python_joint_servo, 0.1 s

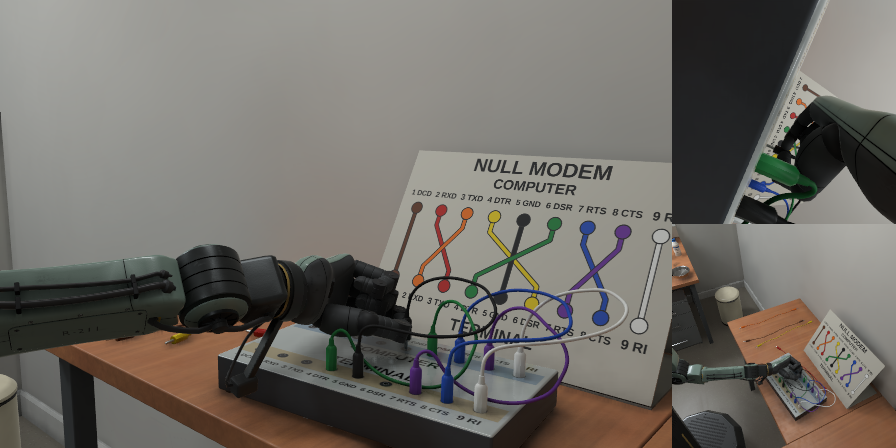R joints 75 3 88 45 -18 -125, 270 -619 77, -17 -95 -27, 98 -18 3, 0, tips 23 43 128, 25 66 131, 8 54 76, -14 51 67. Torso joints 695. Base. Camera -465 -399 326, 97 -17 -17, -17 -99 0
arm.servo_j([1.303, 0.048, 1.542, 0.784, -0.307, -2.181])
arm.gripper.move(0.000)
arm.move_thumb(0.023, 0.043, 0.128)
arm.move_index(0.025, 0.066, 0.131)
arm.move_middle(0.008, 0.054, 0.076)
arm.move_ring(-0.014, 0.051, 0.067)
torso.move(0.695)
base.move(0.000, 0.000, 0.000)

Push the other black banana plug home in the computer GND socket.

arm.servo_j([1.304, 0.048, 1.542, 0.783, -0.308, -2.180])
arm.gripper.move(0.001)
arm.move_thumb(0.026, 0.059, 0.120)
arm.move_index(0.028, 0.051, 0.121)
arm.move_ring(-0.013, 0.051, 0.068)
